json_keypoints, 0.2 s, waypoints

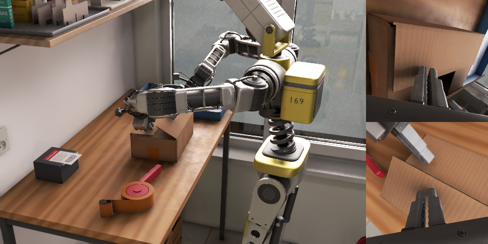R 408 63 151, 40 54 -74, 80 -60 0, 6. L 469 131 124, 9 -64 -76, 10 -76 65, 3. Base. Camera -324 1487 873, 39 -82 -42, -90 -43 0
{"right": {"points": [361.0, -1.2, 240.2, 398.0, 71.0, 150.8, 418.8, 55.6, 150.7]}, "left": {"points": [458.3, 208.3, 215.3, 470.6, 122.6, 131.4, 468.3, 140.3, 116.2]}, "base": [0.0, 0.0, 0.000]}

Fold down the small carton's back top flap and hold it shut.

{"right": {"points": [363.9, -10.8, 203.3, 395.9, 78.6, 124.6, 441.3, 44.3, 124.8]}, "left": {"points": [459.1, 208.5, 211.4, 470.9, 121.8, 128.1, 468.1, 142.2, 110.8]}, "base": [-0.1, 0.0, 0.000]}
